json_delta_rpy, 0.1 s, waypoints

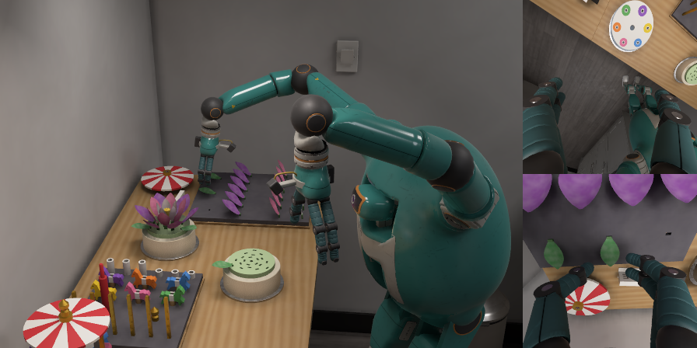R 397 -614 83, 12 -5 -99, 47 88 1, 45, tips 0 -32 145, 12 30 146, -12 30 146. L 489 374 440, 0 1 -100, 0 -100 -1, 126, tips 0 75 145, 12 -74 147, -12 -74 147. Base. Camera 983 1431 1148, -32 -84 -45, -93 36 -2

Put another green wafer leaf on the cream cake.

{"right": {"position": {"x": 0.4, "y": 0.0, "z": -14.3}, "rotation": {"roll": -0.2, "pitch": -0.1, "yaw": 0.0}, "thumb": {"thumb_x": 0.0, "thumb_y": -0.1, "thumb_z": 0.0}, "index": {"index_x": 0.0, "index_y": 0.9, "index_z": -0.1}, "middle": {"middle_x": 0.0, "middle_y": 0.2, "middle_z": 0.0}}, "left": {"position": {"x": -0.5, "y": -0.5, "z": 0.1}, "rotation": {"roll": -0.6, "pitch": -0.2, "yaw": 0.1}}, "base": {"forward": 0.5, "left": -0.1, "turn_left": 0.0}}
